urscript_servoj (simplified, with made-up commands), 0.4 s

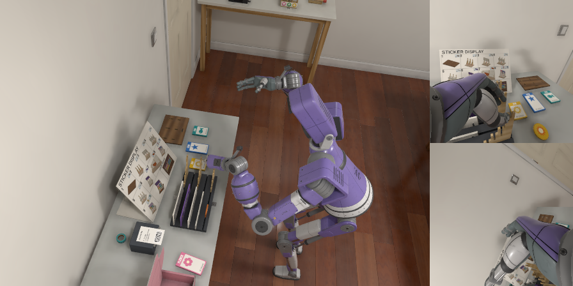R joints 97 58 -16 140 -121 82 -28, 458 -151 530, 58 81 6, 79 -54 -29, 96, tips 15 -12 123, 21 106 124, 4 106 125, -13 107 122. L joints 66 24 -21 118 39 -88 57, 552 62 213, 9 -57 -82, -100 -9 -5, 25, tips 15 -27 124, 24 -66 125, 7 -67 125, -10 -40 66. Torso joints 406. Base. Camera 368 1198 1675, 11 -65 -76, -97 -22 5
right: servoj([1.6866, 1.0095, -0.2874, 2.4497, -2.1138, 1.4284, -0.4948])
right: rq_move(0)
right: set_thumb([0.015, -0.012, 0.123])
right: set_index([0.021, 0.106, 0.124])
right: set_middle([0.004, 0.106, 0.125])
right: set_ring([-0.013, 0.107, 0.122])
left: servoj([1.1557, 0.4105, -0.3659, 2.0601, 0.6810, -1.5360, 0.9958])
left: rq_move(190)
left: set_thumb([0.015, -0.027, 0.124])
left: set_index([0.024, -0.066, 0.125])
left: set_middle([0.007, -0.067, 0.125])
left: set_ring([-0.010, -0.040, 0.066])
set_torso([0.406])
set_base([0.000, 0.000, 0.0000])

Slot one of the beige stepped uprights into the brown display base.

left: servoj([1.0700, 0.3900, -0.4097, 2.0268, 0.6138, -1.4338, 0.9705])
left: set_ring([-0.010, -0.040, 0.067])
